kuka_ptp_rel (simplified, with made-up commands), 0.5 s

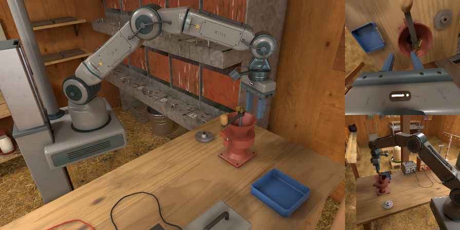R joints 41 46 0 62 0 72 -36, 553 -419 216, 0 0 -100, 7 100 0, 46. Torso joints 505. Base. Camera -3 -961 638, 36 79 -50, 89 -45 -6

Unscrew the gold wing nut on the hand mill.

PTP_REL {A1 -0.39, A2 -6.94, A3 0.33, A4 12.60, A5 -0.36, A6 -5.41, A7 9.18}
GRIP(46.1)
